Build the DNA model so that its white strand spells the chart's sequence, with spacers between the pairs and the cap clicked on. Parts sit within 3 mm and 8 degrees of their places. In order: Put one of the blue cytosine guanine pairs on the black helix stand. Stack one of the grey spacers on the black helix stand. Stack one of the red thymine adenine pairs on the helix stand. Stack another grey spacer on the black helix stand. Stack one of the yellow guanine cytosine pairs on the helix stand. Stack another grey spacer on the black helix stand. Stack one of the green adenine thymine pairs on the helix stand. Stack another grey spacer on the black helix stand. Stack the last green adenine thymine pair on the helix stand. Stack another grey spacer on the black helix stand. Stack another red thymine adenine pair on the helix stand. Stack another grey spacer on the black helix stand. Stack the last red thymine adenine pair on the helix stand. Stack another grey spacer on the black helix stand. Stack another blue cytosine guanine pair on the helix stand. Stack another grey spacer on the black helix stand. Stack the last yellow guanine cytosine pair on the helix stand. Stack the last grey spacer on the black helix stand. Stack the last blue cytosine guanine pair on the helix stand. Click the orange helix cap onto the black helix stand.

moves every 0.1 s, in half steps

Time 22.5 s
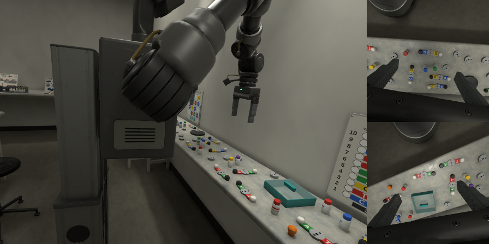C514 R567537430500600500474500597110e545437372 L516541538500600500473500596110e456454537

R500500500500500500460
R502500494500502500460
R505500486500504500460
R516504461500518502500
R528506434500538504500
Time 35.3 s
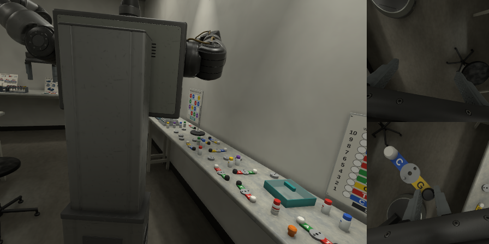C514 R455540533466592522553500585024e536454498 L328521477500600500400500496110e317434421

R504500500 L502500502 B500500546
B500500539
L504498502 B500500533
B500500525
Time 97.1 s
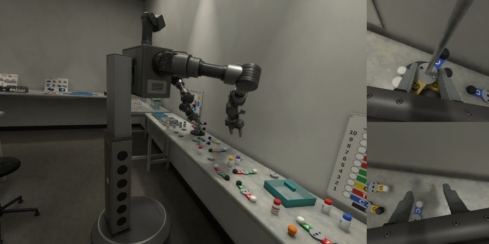C514 R601587540536586536570500429058e577495460 L546595632563564544557500418041e488504647

L500526500e490524503
L500518500e490520505
L500510500
hold
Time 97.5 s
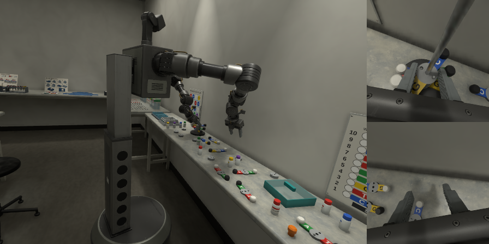C514 R601587540536586536570500429058e577495460 L546598632563564544557500418041e487507648

hold
hold
L500502500500500500514
hold
hold
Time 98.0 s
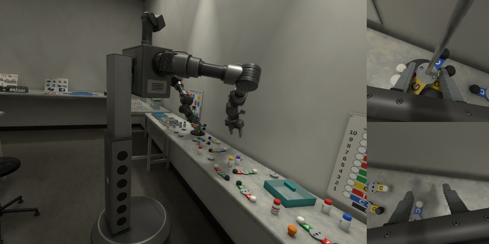C514 R601587540536586536570500429058e577495460 L546598632563564544557500418054e487508648

hold
hold
hold
R502502494 L494496496
R507504484500502500500 L488490493
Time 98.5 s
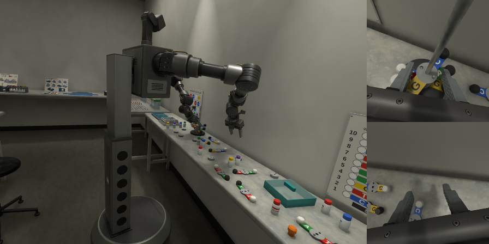C514 R601587539536586536570500429058e577495460 L546598632563564544557500418055e487508648

R516512465500508500500 L475478485
R527518440502516498500 L464464474
R539526418504532496500 L449458479500504500500
R548528399506548492500 L436460496500514500500
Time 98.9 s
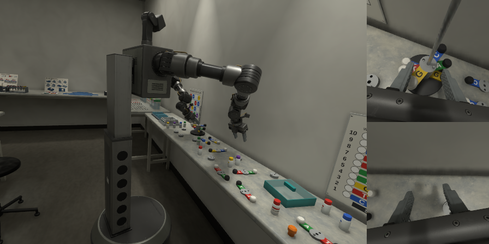C514 R607591527542585531559500420058e575497453 L538592628564564543556500417055e484511651

R543526407504550492500 L436472510500520500503
R531518436502538494500 L451486517500520500500
R520510463502526496500 L465494514500516500500
R516508471502518496500 L473496514500514500500
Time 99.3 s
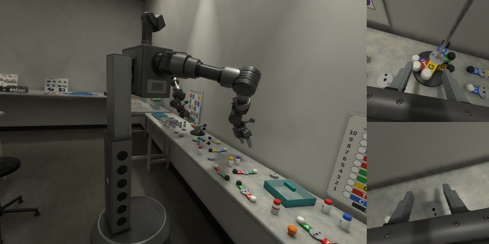C514 R612595515551583521539500408058e572499447 L529589631569564535545500411058e479501659

R514508469502518496500e498500496 L472496510500514502500e504430508
R514508469502516498500 L475494511500514502500e495438514
R512508471500518498500 L470498508498514502500e458478542
R512508471500518498500e500502500 L471496512498514500500e416522571
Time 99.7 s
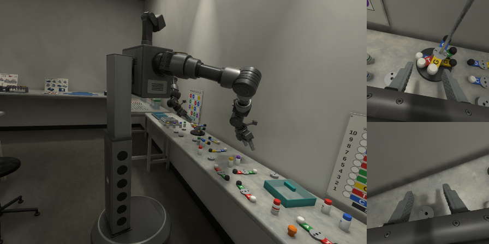C514 R615596509555582516528500404058e572500446 L524589632571565528537501407058e477491662

R514508469500520496500e498506496 L469496516498516500500e379558587
R518508463500522494500 L467490522500520498500e378556575
R518512455500524496500 L465490520500522498500e395538556
R519514451502526496500 L465490516500524498500e410520543
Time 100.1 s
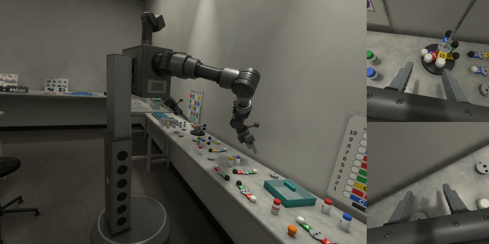C514 R618598502559580508514500401058e571501446 L517587636574565519525500403058e456500676

R521514451502528496500 L465492514500524498500e408512539
R528520434500538494500 L449494523500532498500e372510545
R539526412497552490500 L430494532500540498500e336500547
R542528397497558488500 L422496536500536498500e332496537
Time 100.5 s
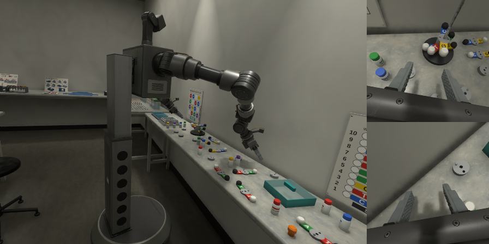C514 R625603488563578491486500401058e571503446 L507586641576564503504500400058e434501685

R540528396497556490500 L430496532500526498500e363496520
R537526406498544492500 L451498523500514500500e406494509
R534524424498528496500 L471500516e444496503
R523518449500514498500 L488500509e470502500
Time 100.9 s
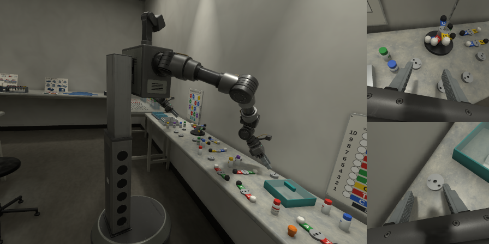C514 R632607472561574474461500408058e571508448 L498586645577564496495500400058e414501687

R514510467
R505504484
L498500500
hold
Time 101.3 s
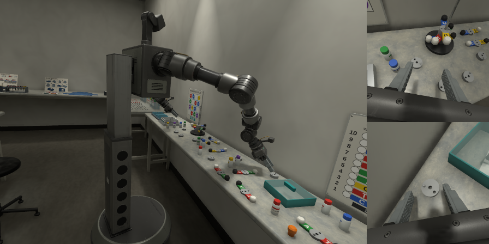C514 R633608468561574473460500409058e570508447 L497586645577564496495500400058e412501687

hold
R508506496
R513512489
R519522485
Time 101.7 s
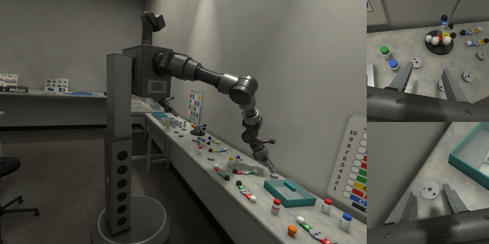C514 R634610467561574473460500409058e570509448 L497586645577564496495500400058e412501687

R519528485
R515528489
R508522492
R502516496
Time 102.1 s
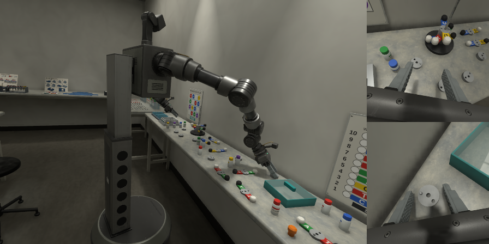C514 R637615465561574473460500409058e570512450 L498586645577564496495500400058e412501687

R498514500498500500478
R500508502
hold
hold
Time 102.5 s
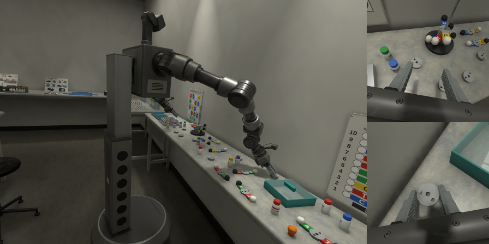C514 R637616465561574473460500409041e571513451 L497586645577564496495500400058e412501687

hold
hold
R500500500500500500494
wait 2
R500488500
R498474504
R491464517500498500500
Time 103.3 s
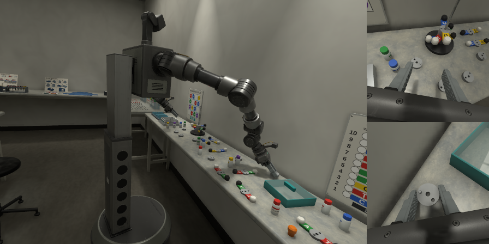C514 R637613466561574473460500408041e571512450 L497586645577564496495500400058e412501687

R478462537500494500500
R462458566500488500500
R449454589500482500500
R442454603500476500500e508480506
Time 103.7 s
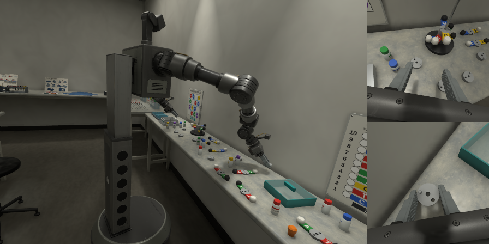C514 R629605479563574478468500405041e571508449 L497586645577564496495500400058e412501687

R442456607500470500500e511480513
R442458607500468500500e513482519
R440460606500466500500
R438460606500466500500
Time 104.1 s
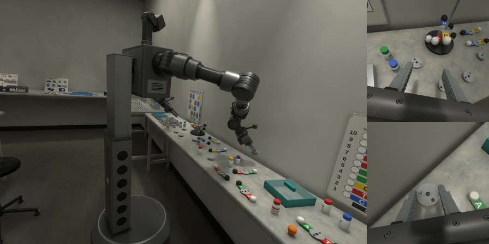C514 R618597499567574492489500401041e573505452 L497586645577564496495500400058e412501687

R438460608500466500500
R438460610500466500500
R438460608500466500500e519492555
R436460608500468500500e524492565
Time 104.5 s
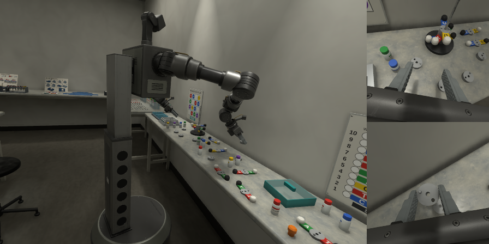C514 R606589520567574507511500401041e576504459 L497586645577564496495500400058e412501687

R436460608500468500500e522494575
R436462608500468500500e521492583
R436462608500466500500
R436462606500466500500
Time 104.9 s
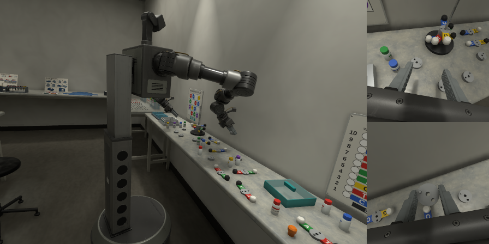C514 R594582540564574522533500405041e579502474 L497586645577564496495500400058e412501687

R434462606500466500500e509482594
R432462606500466502500e506462604
R434460604500468500500e502456606
R432460604500466500500e499464590
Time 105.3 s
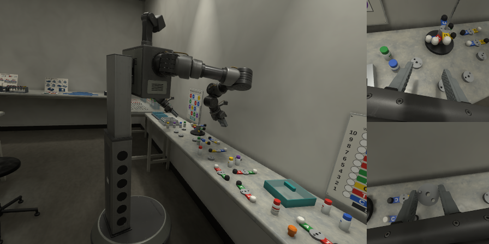C514 R581575560557574535553500415041e581497493 L497586645577564496495500400058e412501687

R430460606500466500500
R430462604500464500500
R430462602500464500500
R430462602500464502500
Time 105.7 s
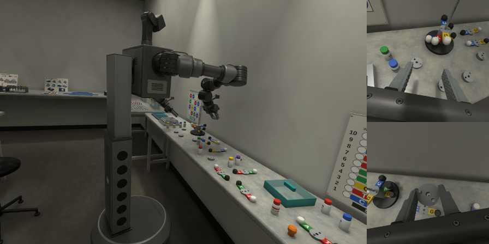C514 R568567580548574547571499430041e579492508 L497586645577564496495500400058e412501687

R430460602500464502500e485482557
R430460604500464500500e483480561
R428460604502464500500e479480559
R428462602502470500500
